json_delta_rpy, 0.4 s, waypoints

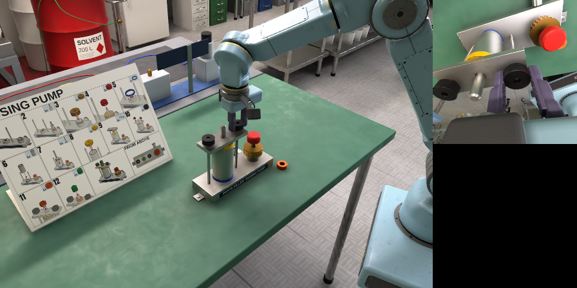R 571 113 178, 0 0 -100, -39 -92 0, 30. Base. Camera 241 816 693, 38 -71 -59, -88 -48 0

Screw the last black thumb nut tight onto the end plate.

{"arm": {"position": {"x": 10.3, "y": -10.7, "z": -1.1}, "rotation": {"roll": -0.4, "pitch": 0.2, "yaw": -49.7}, "grip": 0.28}, "base": {"forward": 0.0, "left": -0.1, "turn_left": 0.0}}
